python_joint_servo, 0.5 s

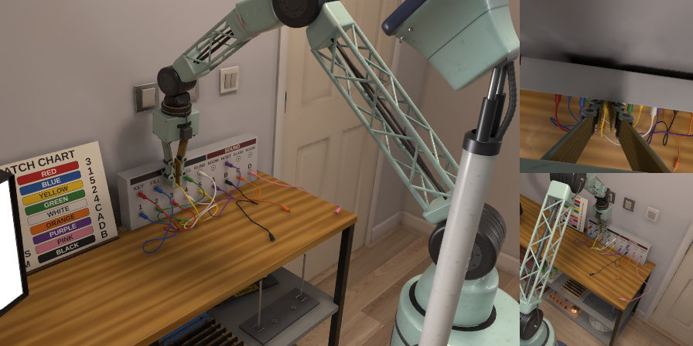R joints -11 40 88 -2 46 13, 898 161 138, 11 -1 -99, -1 -100 1, 12. Torso joints 30. Camera -284 1011 849, 62 -66 -43, -71 -70 4
arm.servo_j([-0.194, 0.695, 1.540, -0.037, 0.804, 0.227])
arm.gripper.move(0.012)
torso.move(0.030)

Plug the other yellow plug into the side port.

arm.servo_j([-0.194, 0.691, 1.550, -0.038, 0.779, 0.227])
arm.gripper.move(0.000)
